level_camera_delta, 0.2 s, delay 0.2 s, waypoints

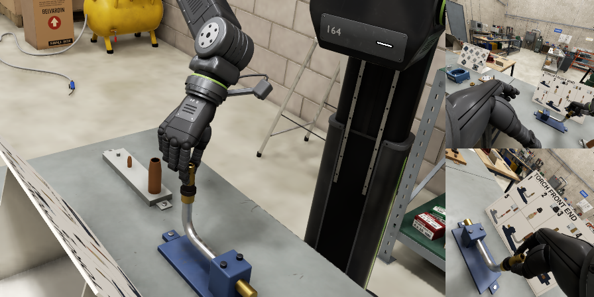R -16 413 638, 0 100 1, -52 1 -86, 4, tips 10 27 105, 16 50 105, 6 38 58, -8 34 53, -18 34 48. L 400 169 628, -75 63 18, 19 -6 98, 81, tips 13 10 103, 18 -89 104, 3 -89 105, -11 -90 102, -24 -88 86. Base. Camera 570, 4 49 87, 100 -9 0

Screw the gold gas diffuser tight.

R500500500500500501507t499495499i502505499m500500500r500500499l500500500 L500500500500500500500 B500500500
